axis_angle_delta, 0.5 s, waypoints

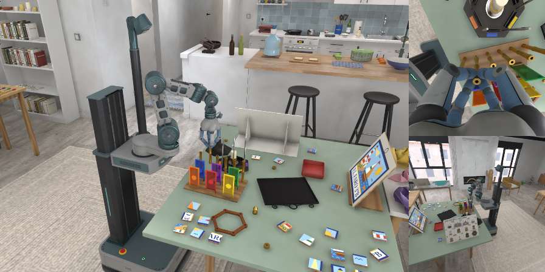R 414 100 999, 1 0 -100, 52 -85 0, 9, tips 0 -13 156, 13 0 157, 0 14 157, -15 0 157. Base. Camera 950 -1283 1801, -34 82 -45, 92 38 0

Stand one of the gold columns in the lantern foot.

position: 5.9 7.8 10.3; rotation: -0.37 0.93 0.05 0.3; gripper: 0.0; thumb: 0.0 1.2 -0.6; index: -2.1 0.0 -1.3; middle: 0.0 -2.1 -1.2; ring: 2.1 0.0 -1.2
base: 0.0 0.0 0.0
